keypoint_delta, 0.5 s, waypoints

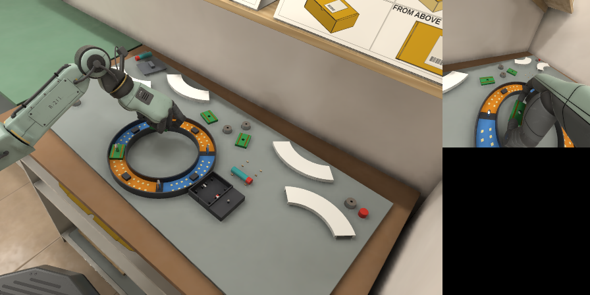R -134 676 736, 7 97 24, 95 0 -30, 28, tips 23 24 130, 22 88 130, 8 54 76, -14 52 67. Base. Camera 1510, 4 72 69, 100 -5 0

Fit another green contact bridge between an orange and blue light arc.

R519501334496501485470501516t501510497i501492497m500500500r500500500 B500500500
